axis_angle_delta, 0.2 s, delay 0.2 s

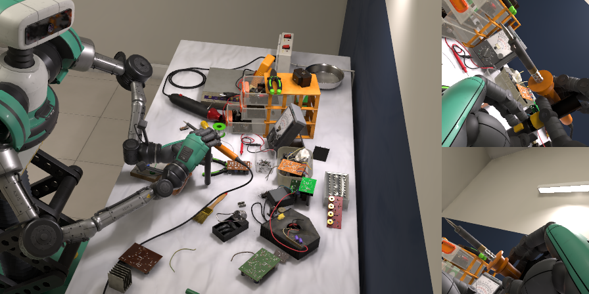R 584 66 158, 47 81 -33, 17 29 94, 13, tips 15 34 124, 22 63 126, 4 61 126, -12 59 122, -27 57 109. L 576 58 98, 88 -48 -2, -48 -88 3, 14, tips 15 -30 125, 24 -58 126, 7 -59 126, -10 -41 63, -21 -39 58. Base. Camera 787 -1329 1181, -10 80 -59, 99 15 4

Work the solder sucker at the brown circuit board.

right position: 0.2 0.0 -1.6; rotation: -0.97 0.11 0.22 0.4; gripper: 0.0; thumb: 0.2 2.1 -0.7; index: -0.2 -1.5 -0.5; middle: 0.1 -0.8 -0.3; ring: 0.0 -0.4 -0.2; little: 0.0 0.0 0.0
left position: 0.1 0.0 0.0; gripper: 0.0; thumb: 0.0 -0.4 -0.1; index: -0.1 0.2 -0.1; middle: 0.0 0.2 -0.1; ring: 0.0 0.0 -0.1; little: 0.0 0.0 0.0
